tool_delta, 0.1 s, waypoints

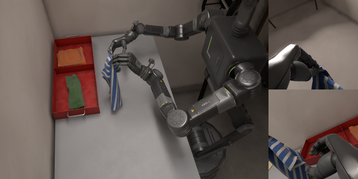R -95 1032 1058, -9 31 -95, -99 -8 6, 36, tips 15 21 124, 21 73 125, 4 73 125, -12 74 122, -27 75 110. L -94 901 900, -98 9 17, 8 100 -2, 0, tips 15 -43 124, 22 -53 126, 4 -47 124, -13 -47 121, -28 -49 109. Base. Camera 1234, 0 79 62, 100 0 0

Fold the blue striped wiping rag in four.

R500500500500499500501t500500500i500500500r500500500l500500500 L500500500499500500500t506460475i496526487m501509494l500500500 B500500500
